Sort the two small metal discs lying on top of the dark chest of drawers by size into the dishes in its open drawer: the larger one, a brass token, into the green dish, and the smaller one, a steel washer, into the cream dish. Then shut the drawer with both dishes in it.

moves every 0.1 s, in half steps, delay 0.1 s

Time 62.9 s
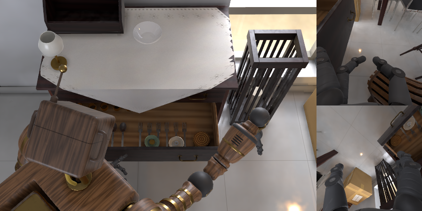C562 R595863400500600500429500570126t500425645i523574647m500574647r477574647e538832342 L454926379582557499500500400015t500518645i523399631m500484647r477398629e355848328

hold
R498498500 L500498500500500500500
R502500499
hold
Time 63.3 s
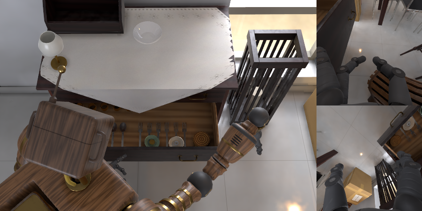C562 R594862400500600500429500570126t500425645i523574647m500574647r477574647e537832342 L454927379582557500500500400015t500518645i523399631m500484647r477398629e354848328

L502500499
L504500499
hold
R500500500
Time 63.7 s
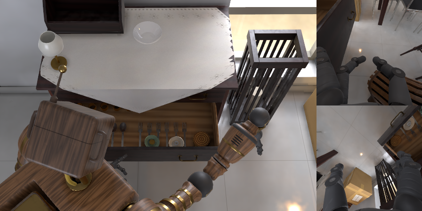C562 R595862399500600500429500571126t500425645i523574647m500574647r477574647e538832342 L455927379582557500500500400015t500518645i523399631m500484647r477398629e355848328

R500500502
hold
L491510502
L469544511
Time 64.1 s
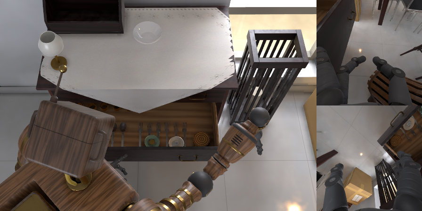C562 R595863400500600500429500570126t500425645i523574647m500574647r477574647e537832342 L455927379582557500500500400015t500518645i523399631m500484647r477398629e355848328

L455562522
L470540532502498500500
L491512535502496500500
L505500540500494500500
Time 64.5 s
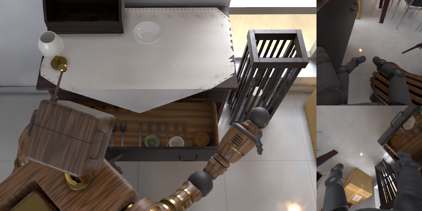C562 R595863400500600500429500571126t500425645i523574647m500574647r477574647e537832342 L448936385582557501501500400015t500518645i523399631m500484647r477398629e351850336

R500500498 L508498549500490500500r500499499
R501502504 L513500563500488500500r500498498
L515500574500488500500
L515500580498486500500i500492493r500496496
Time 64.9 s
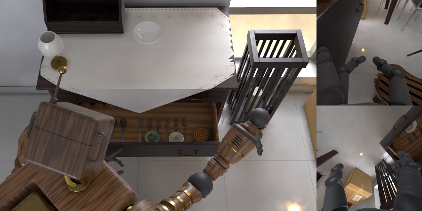C562 R595863399500600500429500570126t500425645i523574647m500574647r477574647e537832342 L449936395582557507508501400015t500518645i523404635m500484647r477402633e351853342

L516498584498486500500i500491492r500494494
L516498584498486501500i500487488r500493494
L516500586498486501500i500488489r500495496
L518500587500486500500
